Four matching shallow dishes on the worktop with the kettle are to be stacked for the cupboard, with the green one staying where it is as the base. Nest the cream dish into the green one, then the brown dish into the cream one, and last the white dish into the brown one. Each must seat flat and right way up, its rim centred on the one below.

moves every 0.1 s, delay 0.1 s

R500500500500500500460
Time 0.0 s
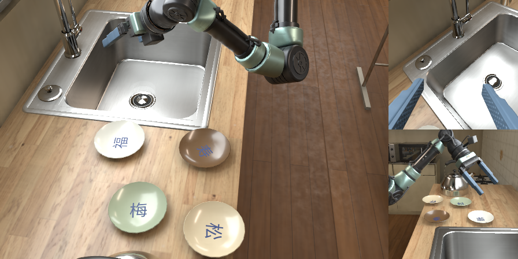C547 R459622435443567549578524558080e551627419

R503502496498499500460
R508505490496497500460
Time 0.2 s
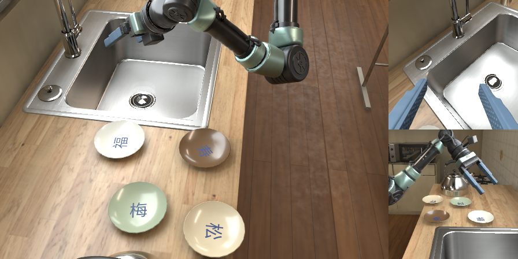C547 R459622435443567548578524558063e551627419

R515509482493494499460
R521514474490491499471
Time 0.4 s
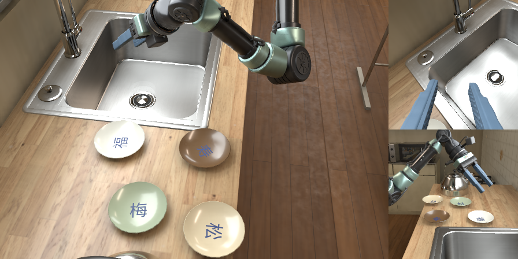C547 R461624432442569544576526559034e553628420

R525516468488489499500
R527518465487489499500e524511517
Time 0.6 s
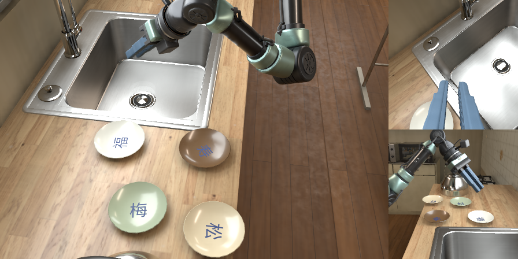C547 R467627426439572534572531563013e557630422

R528518464487488499500e523511519
R529519464487488498500
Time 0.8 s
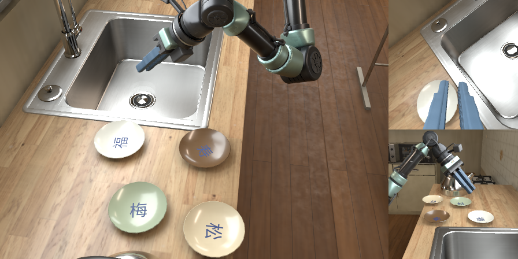C547 R473631418437575521566537565013e562633426

R529519464487488498500
R529519464486488498500
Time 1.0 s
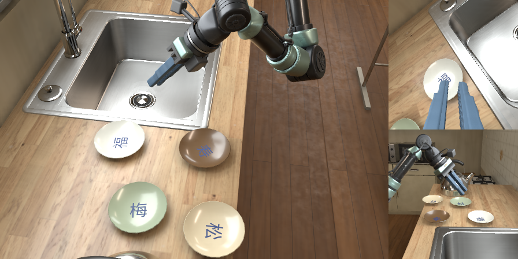C547 R479635410437577507560543567013e566636431

R529519464486488498500e509515532
R529519464486488499500e505514534
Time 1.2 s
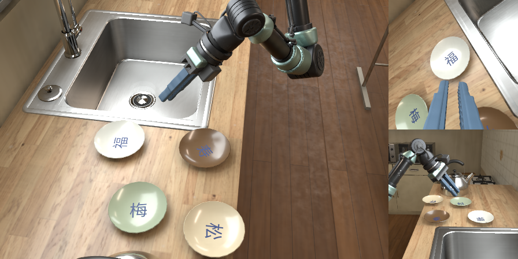C547 R485639402438578493555549568013e569640438

R530519464486488499500
R530519464487488498500
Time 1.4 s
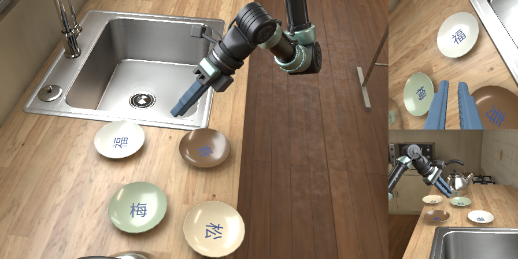C547 R492643394439577480549556567013e570643446

R527517468488489498500
R522515475490491499500
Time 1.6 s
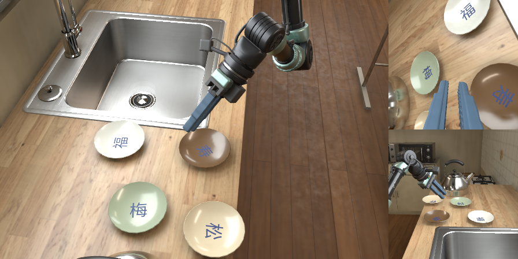C547 R498647386442575467544562565013e567647455

R519512478491492499500e485506523
R520511476491492498500e517498511
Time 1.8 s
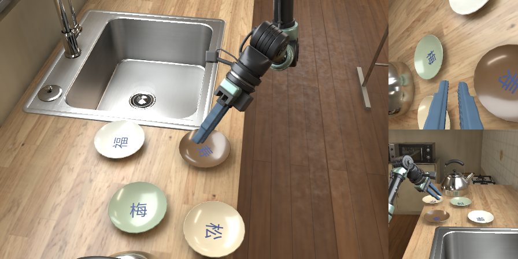C547 R503650381445572458540567563013e561649463

R526516471490490498500e538493510
R530520468488489499500e545489511
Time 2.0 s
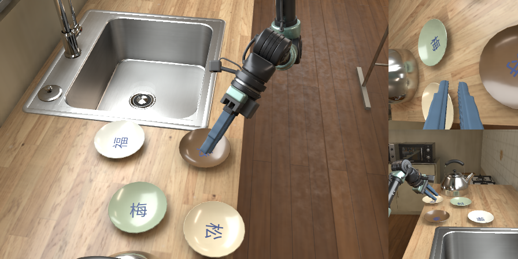C547 R507653375449570450537571560013e563649465

R530520468487489499500e543488509
R525516472489490500500e532489506
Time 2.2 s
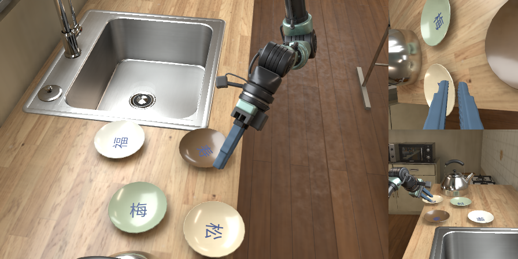C547 R514658368454565439533576557013e573647468

R518511479492493500500e517493504
R512507486494496500500e510495502
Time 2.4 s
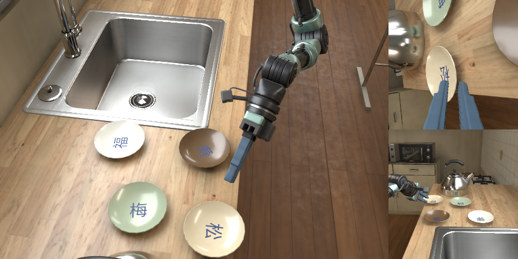C547 R519661363459560432529580553013e580645469

R506504494497498500500e506497501
R502501499e502499500
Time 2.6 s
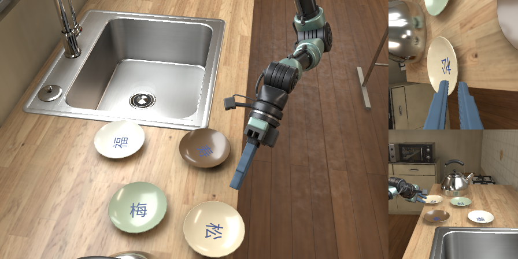C547 R521662360461558429528582551013e582644469

hold
hold
R496505496
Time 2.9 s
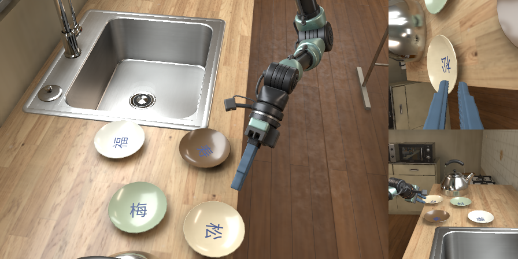C547 R522662360461558428528582551013e583643469

R493511493
R492513491
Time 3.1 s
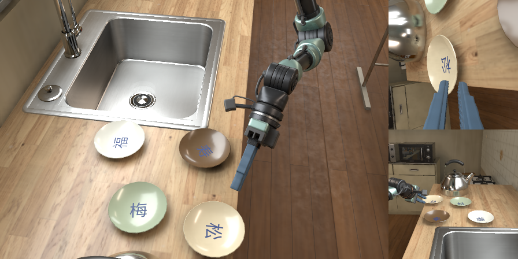C547 R521663360461558428528582551013e582644469

R493512490
R494509490
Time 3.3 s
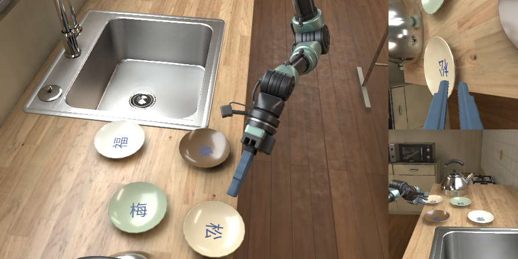C547 R519666358461558429528582551013e580645468

R495506492
R496504493
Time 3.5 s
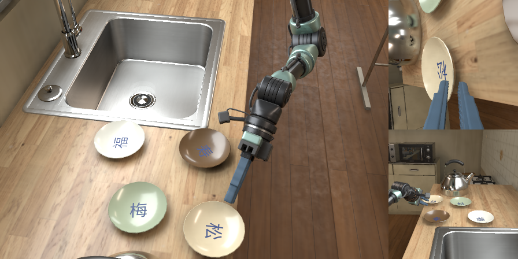C547 R518668355461558428528582551013e578645466

R497503493
R498502496
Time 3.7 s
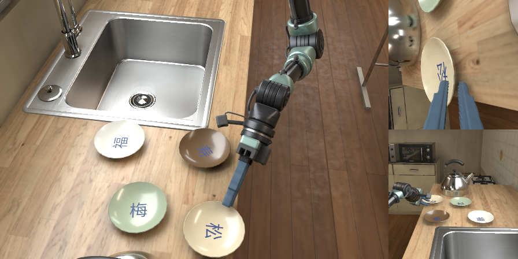C547 R517669354461558428528582551013e576646465

hold
R500500500
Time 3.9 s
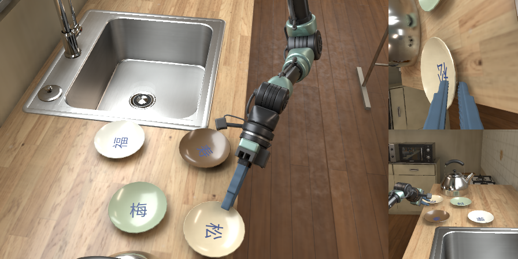C547 R516670353461558428528582551013e575646464

R500500500500500500487
hold
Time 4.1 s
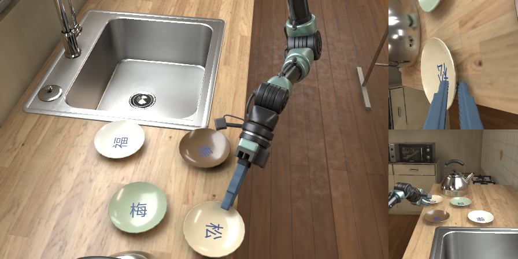C547 R516670353461558428528582551013e575646464

hold
hold
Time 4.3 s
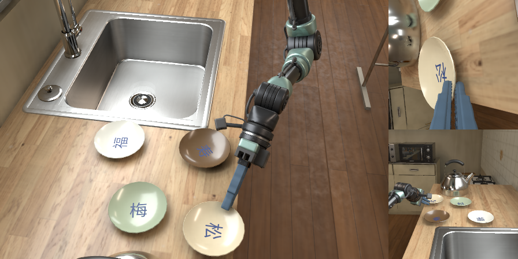C547 R516670353461558428528582551003e575646464

hold
hold
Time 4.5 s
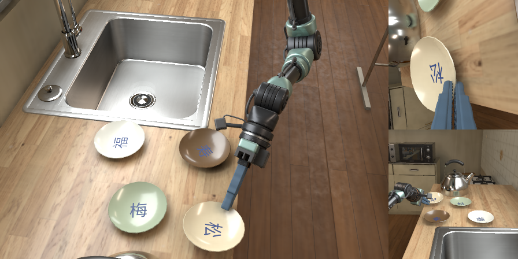C547 R516670353461558429528581551002e575646464

R498493501500500500500
R494486502501501499500
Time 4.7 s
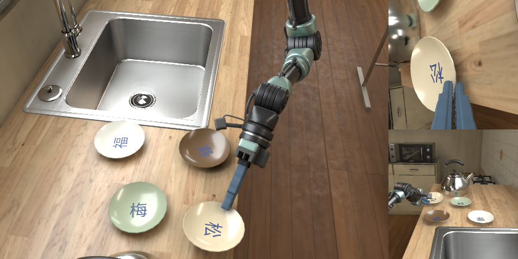C547 R516670353461558429528581551002e575646464

R486480504502503498500
R478477506503505498500
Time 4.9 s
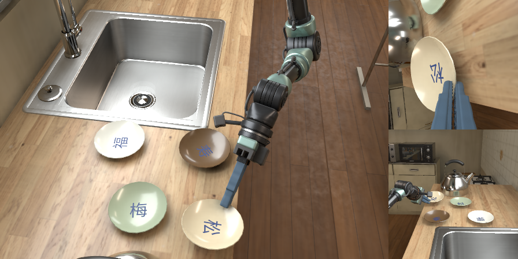C547 R515667353461559429529581551002e574646463

R469480509505507497500
R462486511507509496500e497492465
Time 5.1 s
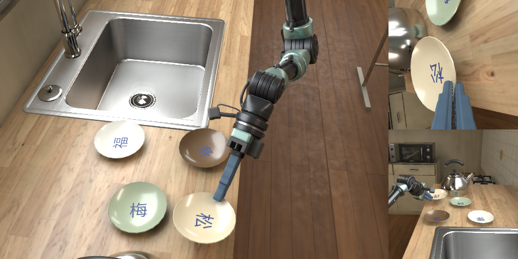C547 R511662354459561432532579552002e572647460

R458491512508510495500e502485457
R456495513508510495500e499482455
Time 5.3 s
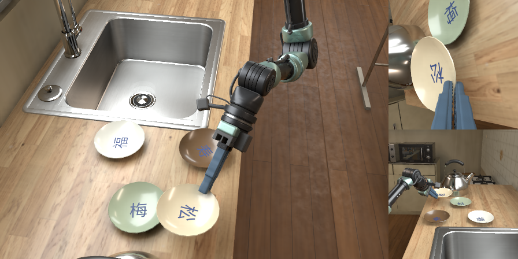C547 R503659357457567439538575555002e571645453

R458499513507510495500
R464502511506509496500
